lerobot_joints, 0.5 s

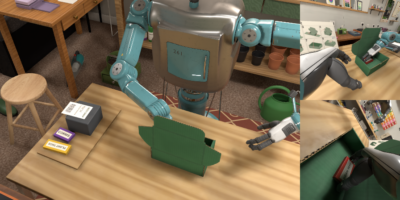R joints 70 0 -67 70 60 -58 -36, 548 119 737, 21 0 -98, 1 100 0, 86, tips 15 -5 125, 21 96 126, 4 97 125. L joints 28 99 -37 103 159 -42 -30, 449 365 877, -15 -69 -71, -98 21 0, 75, tips 15 -2 124, 21 -92 126, 4 -92 125. Torso joints 185. Base. Camera 1248 335 1728, -66 -32 -68, -42 91 -2
{"right_j1.pos": 69.6, "right_j2.pos": 0.3, "right_j3.pos": -67.0, "right_j4.pos": 69.7, "right_j5.pos": 59.9, "right_j6.pos": -58.4, "right_j7.pos": -35.6, "right_grip.pos": 90, "right_thumb_x.pos": 14.6, "right_thumb_y.pos": -4.7, "right_thumb_z.pos": 124.6, "right_index_x.pos": 21.3, "right_index_y.pos": 96.2, "right_index_z.pos": 125.7, "right_middle_x.pos": 4.3, "right_middle_y.pos": 96.6, "right_middle_z.pos": 125.3, "left_j1.pos": 27.6, "left_j2.pos": 99.2, "left_j3.pos": -36.8, "left_j4.pos": 103.4, "left_j5.pos": 159.0, "left_j6.pos": -41.6, "left_j7.pos": -30.2, "left_grip.pos": 78, "left_thumb_x.pos": 14.9, "left_thumb_y.pos": -1.6, "left_thumb_z.pos": 124.4, "left_index_x.pos": 20.8, "left_index_y.pos": -91.8, "left_index_z.pos": 125.5, "left_middle_x.pos": 3.7, "left_middle_y.pos": -92.2, "left_middle_z.pos": 125.1, "t1.pos": 185.2, "forward.pos": 0.0, "left.pos": 0.0, "turn_left.pos": 0.0}

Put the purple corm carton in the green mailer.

{"right_j1.pos": 69.6, "right_j2.pos": 0.3, "right_j3.pos": -67.0, "right_j4.pos": 69.7, "right_j5.pos": 59.9, "right_j6.pos": -58.4, "right_j7.pos": -35.6, "right_grip.pos": 99, "right_thumb_x.pos": 14.7, "right_thumb_y.pos": -9.4, "right_thumb_z.pos": 123.6, "right_index_x.pos": 21.3, "right_index_y.pos": 101.9, "right_index_z.pos": 125.7, "right_middle_x.pos": 4.3, "right_middle_y.pos": 103.1, "right_middle_z.pos": 125.5, "left_j1.pos": 27.6, "left_j2.pos": 99.3, "left_j3.pos": -36.8, "left_j4.pos": 103.4, "left_j5.pos": 159.0, "left_j6.pos": -41.6, "left_j7.pos": -30.2, "left_grip.pos": 78, "left_thumb_x.pos": 14.7, "left_thumb_y.pos": -2.3, "left_thumb_z.pos": 124.8, "left_index_x.pos": 21.0, "left_index_y.pos": -91.9, "left_index_z.pos": 126.2, "left_middle_x.pos": 3.7, "left_middle_y.pos": -92.8, "left_middle_z.pos": 125.1, "t1.pos": 185.2, "forward.pos": 0.0, "left.pos": 0.0, "turn_left.pos": 0.0}
